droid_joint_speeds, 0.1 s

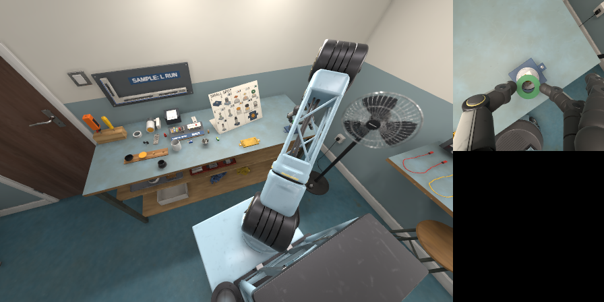R joints 54 47 -1 88 6 27 77, 561 -673 106, 22 -23 -95, -72 -69 0, 44, tips 0 -35 176, 30 112 166, 0 32 178, -30 112 167. Torso joints 563. Base. Camera 8 170 857, 55 -27 -79, -43 -90 0

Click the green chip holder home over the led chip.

[-0.01, 0.06, 0.00, -0.07, 0.01, 0.00, 0.00, 0.81, 0.000, 0.011, -0.005, 0.000, -0.035, 0.020, 0.000, 0.000, 0.000, 0.000, -0.035, 0.020, 0.001, 0.000, 0.000, 0.00]
